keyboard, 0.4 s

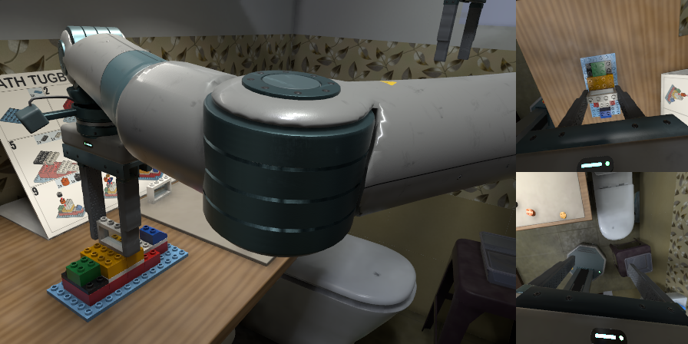R 470 63 955, 0 100 0, 73 0 68, 128. L -198 315 491, 0 100 0, -84 0 55, 63. Camera 385, 2 38 93, 100 -5 0

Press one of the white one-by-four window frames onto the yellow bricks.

L> r2 z11
